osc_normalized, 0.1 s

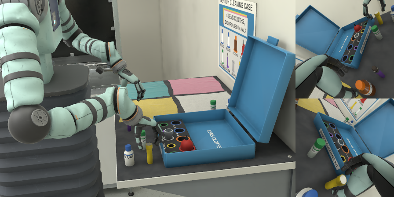R 317 -163 67, 1 0 -100, 92 40 1, 40, tips 13 13 105, 18 66 105, 4 66 105. L 296 148 118, 1 0 -100, -86 52 0, 41, tips 13 -13 105, 18 -66 106, 3 -67 106. Base. Camera 224 -1177 591, 9 94 -34, 99 -12 -7

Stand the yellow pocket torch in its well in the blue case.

[0.000, 0.000, 0.000, 0.000, 0.000, 0.000, 0.08, 0.000, 0.019, 0.000, 0.000, -0.020, 0.000, 0.000, -0.018, 0.000, 0.000, 0.000, 0.000, 0.000, 0.000, 0.000, -0.02, 0.000, 0.000, 0.000, 0.000, 0.000, 0.000, 0.000, 0.000, 0.000, 0.000, 0.000, 0.000]
